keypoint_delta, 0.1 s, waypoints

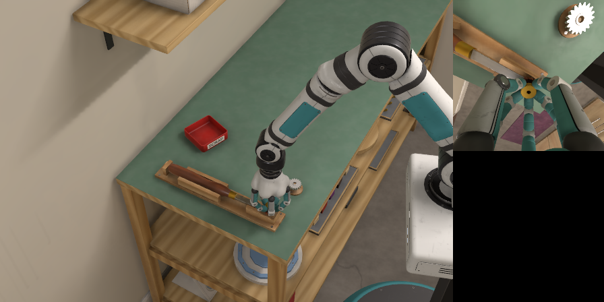R 64 1324 1028, 0 100 0, 59 0 -80, 20, tips 0 -21 147, 21 -4 147, 9 15 147, -9 13 146, -16 -5 146. Base. Camera 1393, -3 73 69, 100 5 0

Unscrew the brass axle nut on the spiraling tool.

R500501501486499491514499509t500499500i500499500m501500500r499500500l499500500 B501500500
